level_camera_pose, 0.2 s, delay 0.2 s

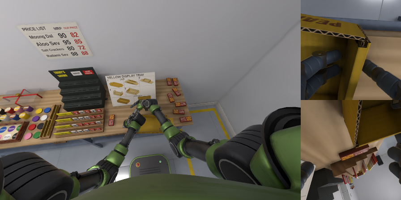R -163 859 411, -73 63 -25, 8 -28 -96, 102, tips 0 -61 146, 12 57 147, -12 60 147. L -167 917 298, -8 99 12, -99 -7 -11, 26, tips 0 22 145, 12 -21 146, -12 -21 146. Base. Camera 945, 0 85 53, 100 0 0
R459715353427563475508472404102t500500500i500500500m500500500 L458729324492599512401493489026t500500500i500500500m500500500 B500500500

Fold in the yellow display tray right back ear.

R479707355429568483488464407065t500520500i500481499m500480500 L461714325507599509400507495026t500499500i500501500
